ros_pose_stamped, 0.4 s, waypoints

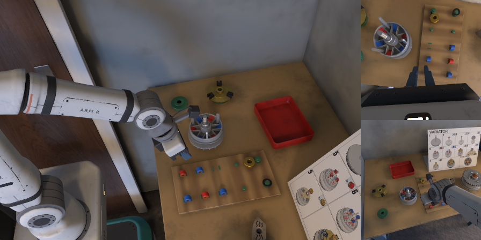R 458 63 89, 32 4 -95, 18 -98 2, 16. Camera 435 -421 829, 3 63 -78, 98 -16 -9
pose: {position: {x: 0.4585, y: 0.0634, z: 0.0891}, orientation: {x: -0.982, y: -0.092, z: -0.163, w: 0.006}}
gripper: {position: 0.0160}

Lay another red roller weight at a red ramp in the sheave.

pose: {position: {x: 0.4396, y: 0.0393, z: 0.0567}, orientation: {x: -0.983, y: -0.001, z: -0.184, w: 0.003}}
gripper: {position: 0.0155}
